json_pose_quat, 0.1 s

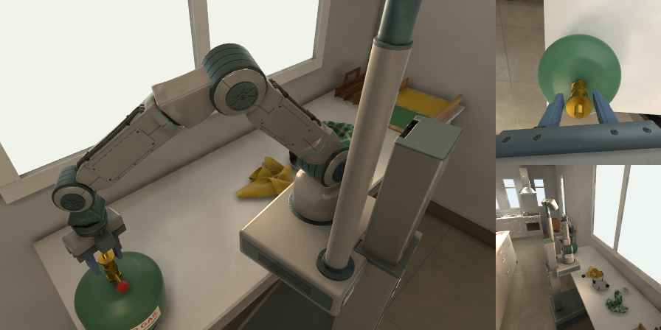R 316 501 1008, 0 1 -100, 4 -100 -1, 46. Base. Camera -226 645 1650, 51 -60 -62, -77 -64 -1
{"arm": {"position": [0.316, 0.501, 1.008], "rotation": [0.004, -1.000, -0.020, -0.002], "gripper": 0.046}, "base": [0.000, 0.000, 0.000]}

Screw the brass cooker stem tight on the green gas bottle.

{"arm": {"position": [0.316, 0.500, 1.008], "rotation": [0.003, -0.967, -0.254, -0.004]}}
